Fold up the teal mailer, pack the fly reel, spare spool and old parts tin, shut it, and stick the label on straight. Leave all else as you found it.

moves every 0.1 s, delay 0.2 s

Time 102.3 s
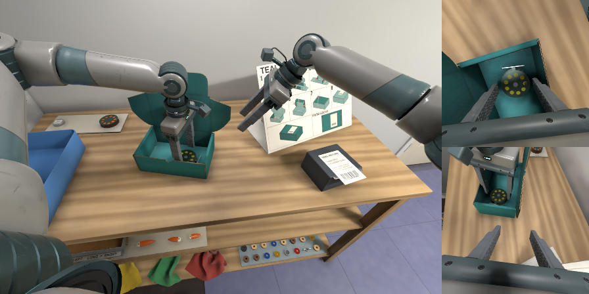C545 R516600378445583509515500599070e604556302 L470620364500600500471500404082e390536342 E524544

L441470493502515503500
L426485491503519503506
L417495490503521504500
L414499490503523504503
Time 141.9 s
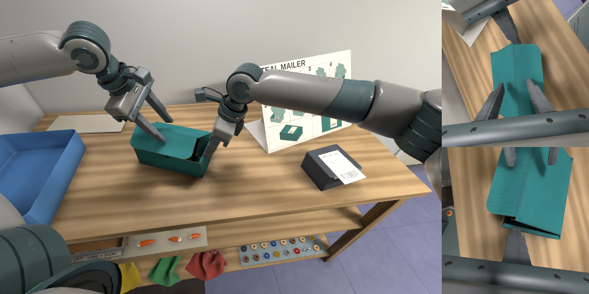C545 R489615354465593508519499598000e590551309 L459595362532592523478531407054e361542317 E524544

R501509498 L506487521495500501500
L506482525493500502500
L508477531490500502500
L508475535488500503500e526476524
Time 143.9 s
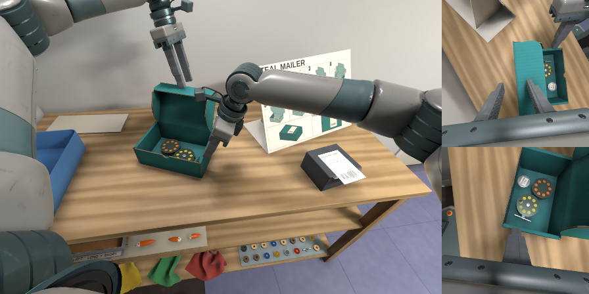C545 R488615354465593507518499598000e589550309 L470582406523596484478489403054e406523348 E524544

L495477468506505499500
L489468452509508498500
L483468445510511499500e447496467
L479477448510519500500e453501470
L478487454510528502503
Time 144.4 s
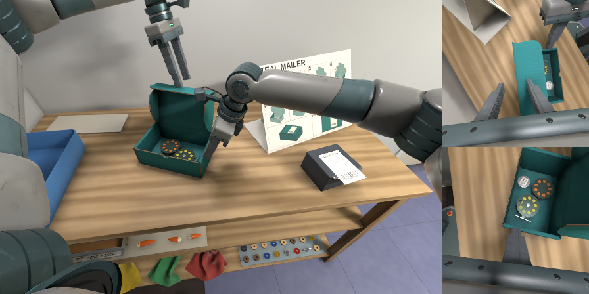C545 R488615354465593507518499598000e590550308 L468575397523597489473496404054e394520341 E524544

L480496461510535504503
L481501468509538505500
L483503472509539506500
L484504475509540506500
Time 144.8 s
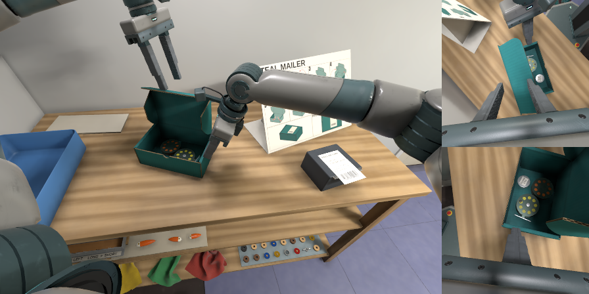C545 R489615354465593507518499598000e590550309 L461571384519598495447506416057e385521334 E524544

L485505476509540506500e482509488
L485505476510540506500
L485504476510540506500
L485504477510540506503
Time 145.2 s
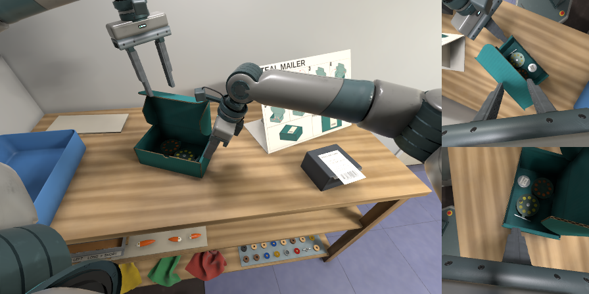C545 R489615354465593507518499598000e590551309 L456572376511599498416509446057e380523331 E524544

L485504477509540506500
L485505478509540506500
L486505477509539506500
L487504478509537506500
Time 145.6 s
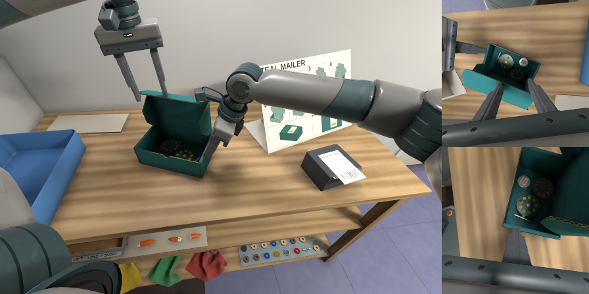C545 R489615354465593507518499598000e590550309 L451573369506600506401507487060e375526328 E524544

L491503484507527504500
L495502490504516503500e486509488
hold
hold
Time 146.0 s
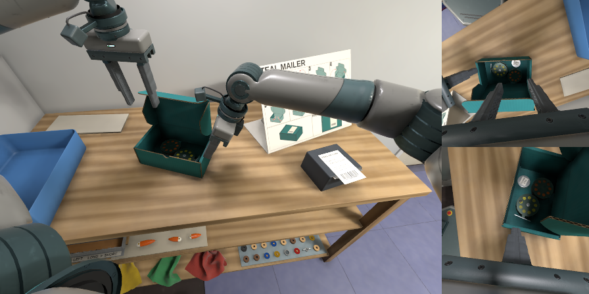C545 R489615354465593507518499598000e590550309 L447574364504599513402501522060e371529325 E524544

hold
hold
L500520498500500500500
L500541497501501499500
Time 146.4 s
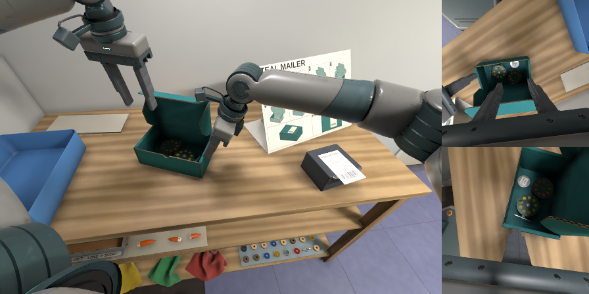C545 R489615354465593507518499598000e590551309 L447575363503599514404500527060e370529324 E524544

L499559495
L499565495502501499497
L499567495
L500567497502500499500
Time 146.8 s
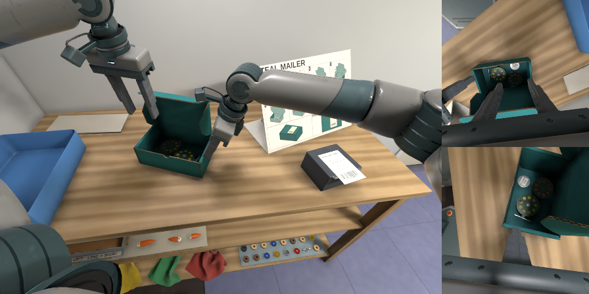C545 R489615354465593507518499598000e590551309 L446586362504599514404500528059e368535323 E524544

L501568500e490525492
L502567504e493520495
L503567507
L504565509
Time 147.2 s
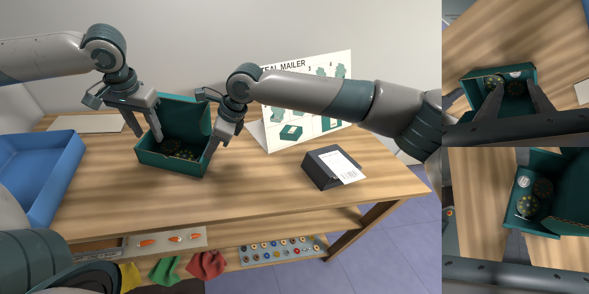C545 R489615354465593507518499598000e590551309 L446604361505599516404500528057e366541322 E524544

L503555508
L502542506
L502527503
L502516501
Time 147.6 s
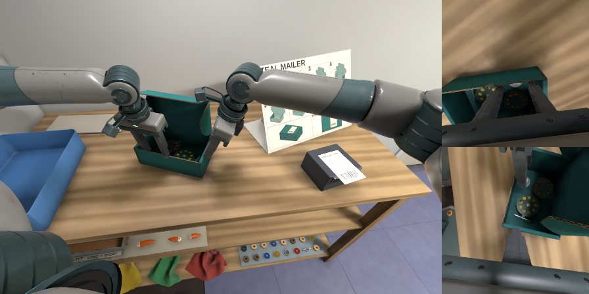C545 R489615354465593507518499598000e590550309 L447626364505599516404500528057e367546325 E524544

hold
L501503500
hold
L501501500501500500493
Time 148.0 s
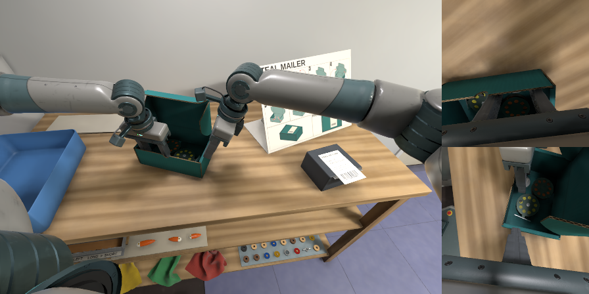C545 R489615354465593507518499598000e590550309 L447631365505599516404500528057e368547325 E524544

hold
L501501499500500500493
hold
L501500499500500500493
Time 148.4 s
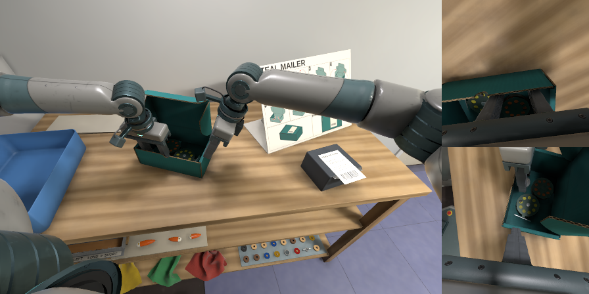C545 R489615354465593507518499598000e590550309 L447631365505598517404500528050e368547325 E524544

hold
hold
L500499500
L500498501500500500493
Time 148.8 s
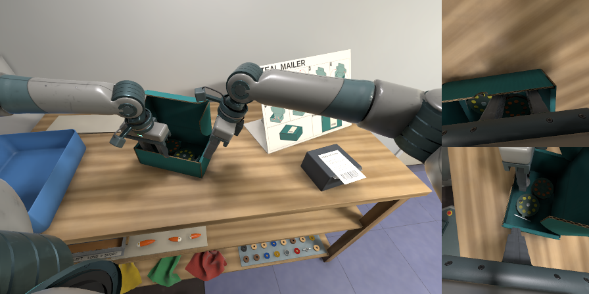C545 R489615354465593507518499598000e590550309 L447631365505598517404500528041e368547325 E524544

L498498505500500500504
L498499508
L498501509
L499503506
L500503503
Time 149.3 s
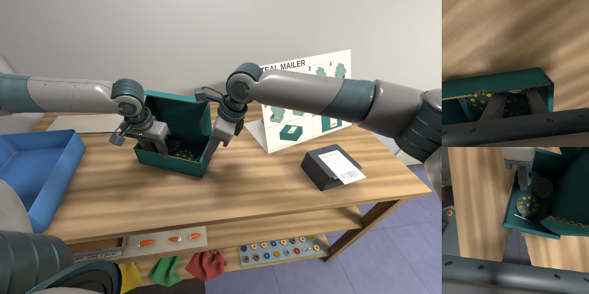C545 R489615354465593507518499598000e590551309 L447631367505598517404500528041e368547325 E524544

L500502501
hold
hold
hold
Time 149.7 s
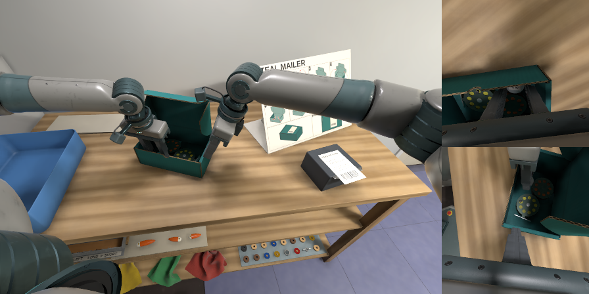C545 R489615354465593507518499598000e590550309 L446631368505598517404500528041e368547325 E524544

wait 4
L501501500
hold
hold
hold
L501501499500500500510
L501500499500500500508
hold
hold
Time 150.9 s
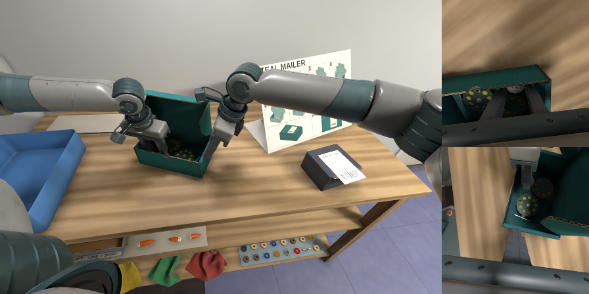C545 R489615354465593507518499598000e590550309 L446632369505598517404500528051e368547325 E524544

L501497499
L500480496
L499458492
L498438489e488489484
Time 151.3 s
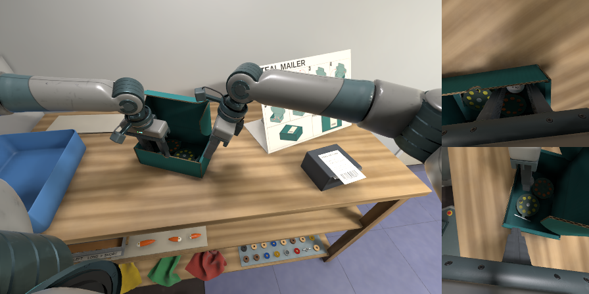C545 R489615354465593507518499598000e590550309 L446630368505598517404500528049e368547325 E524544

L497426486499498500500
L499421486497489498500
L501420486494478495500
L504423487491467493500
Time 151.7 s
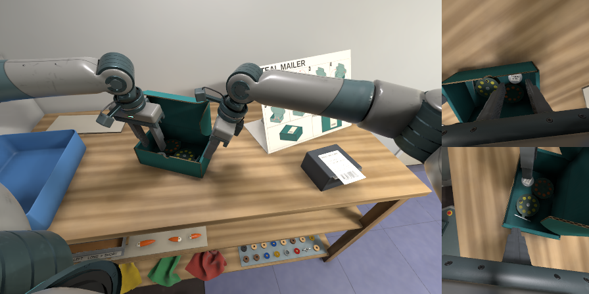C545 R489615354465593507518499598000e590551309 L445613366505598517404501527049e366544322 E524544

L506427488489459491500e500481496
L508432489488454490500e502481497
L510436492487451489503e502482497
L512445498486451490500e504484500
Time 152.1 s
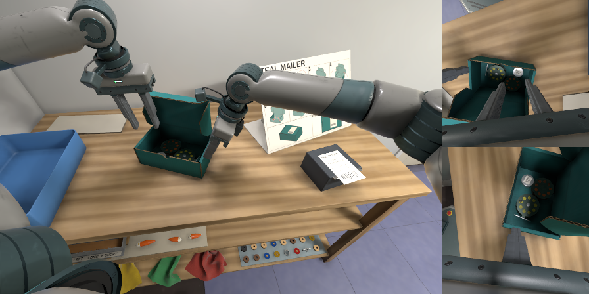C545 R489615354465593507518499598000e590551309 L446589362508599511401509493049e366538322 E524544

L515455506486451490504e508485504
L519467514485451492500e511486508
L522476521485451493506e514487511
L525484529484452493500e517488514
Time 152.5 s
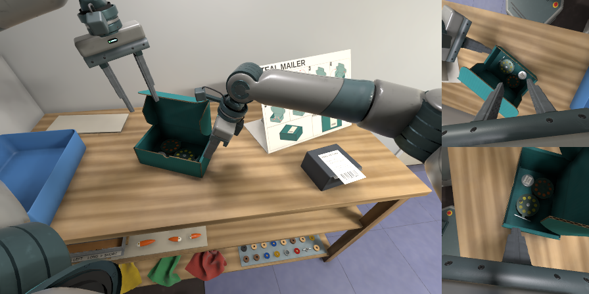C545 R489615354465593507518499598000e590550309 L450571363517599502424514437056e370529323 E524544

L526490536485454494508
L525501543488465496500
L521510546492478498500
L515512536
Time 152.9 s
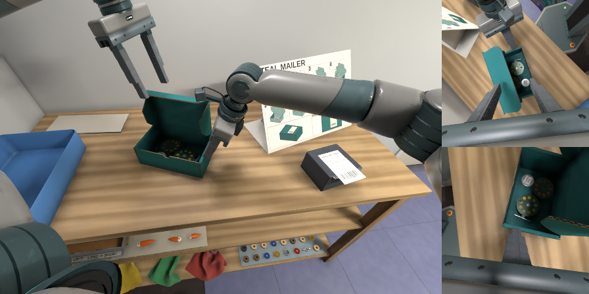C545 R489615354465593507518499598000e590551309 L458566373524597495463504407070e377523329 E524544

L508509522
hold
hold
hold
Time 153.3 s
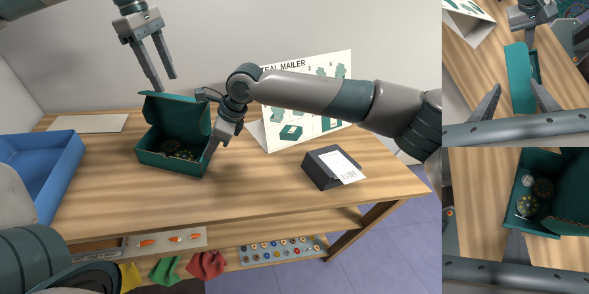C545 R489615354465593507518499598000e590550309 L461569381525597493472501404070e382523333 E524544

hold
L502510502
L502520504500500500496
L502529504
L501532502500500500492e493514499
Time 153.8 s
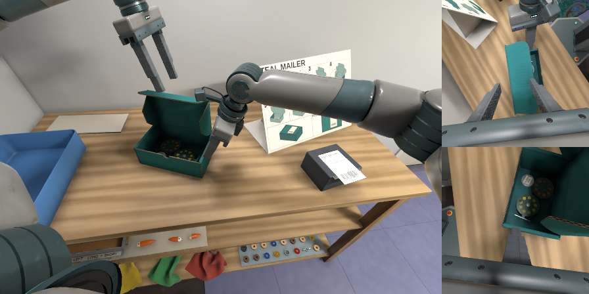C545 R489615354465593507518499598000e590551309 L462570382525597494472502404069e382524334 E524544

L501531497
L499529493501500500494
L497525486504500499500
L495523480506500498500
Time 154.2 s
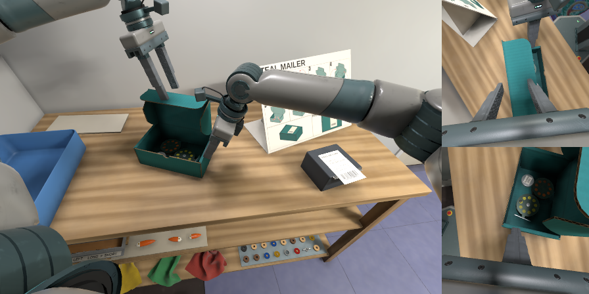C545 R489615354465593507518499598000e590550309 L462579383525597494472501404052e381526334 E524544

L494520476509500497500
L493520475511500497497
L493522474513500496500
L493525474514500496500
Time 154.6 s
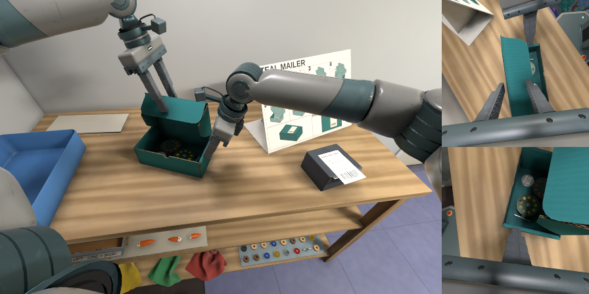C545 R489615354465593507518499598000e590550309 L460586377527596500472508404049e373532328 E524544

L494527476514500496500
L495528479514500496500
L496528482513500496500
L497527485512501496495
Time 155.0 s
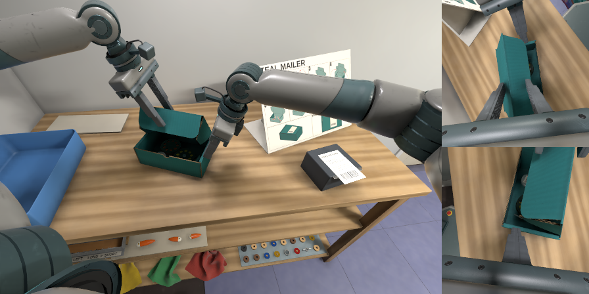C545 R489615354465593507518499598000e590550309 L458593370531594514473523407049e364541319 E524544

L498525488509501497500
L499523490506500498500
L499522492502500500500
L500521494497500501504
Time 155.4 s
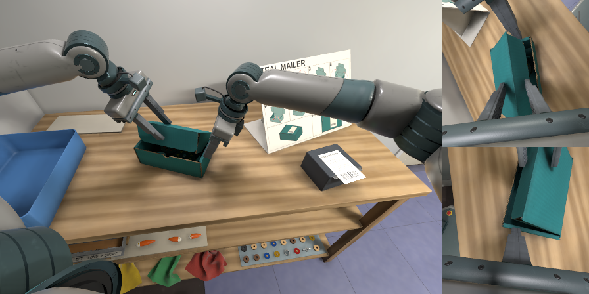C545 R489615355465594508518499598000e590551309 L456601365535590526473536410045e358548313 E524544

L503518494493500502500
L506514493489500503508
L509511491487500504500
L510510489485500505500e513488518
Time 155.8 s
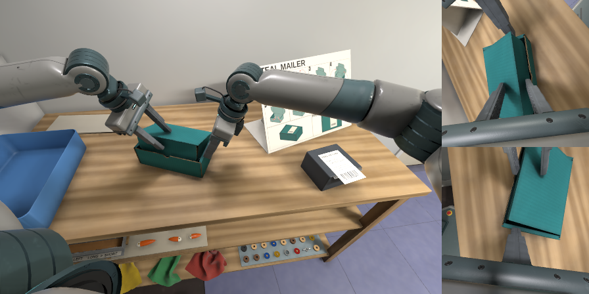C545 R489615355465593507518499598000e590551309 L456607363534591524473533410055e359548313 E524544

L508511489482500505500e516486520
L504512491480500506500
L502514494481500505500
L501515497485500504500
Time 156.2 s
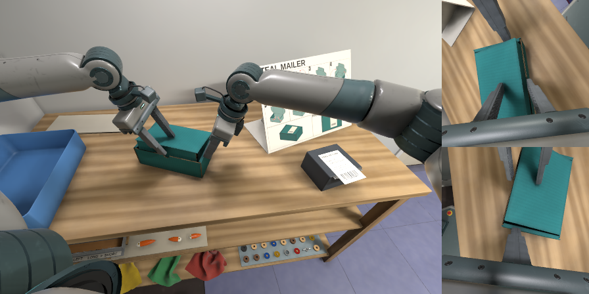C545 R489615354465593507518499598000e590551309 L459610360529595509472517405055e364543321 E524544

L501513498
hold
hold
hold
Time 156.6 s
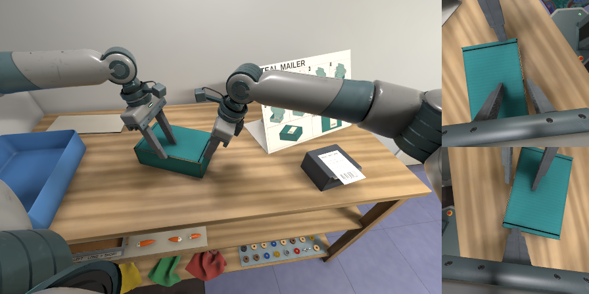C545 R489615354465593507518499598000e590551309 L459614359525597494472501404055e368542325 E524544

hold
R501506498 L501500499
R501501498e485497504 L501494499e497495497
R501493498e485489504 L501486499e497487497
R501483498e486480504 L501477499e497479497
R501472498e487472504 L501469498e496474496
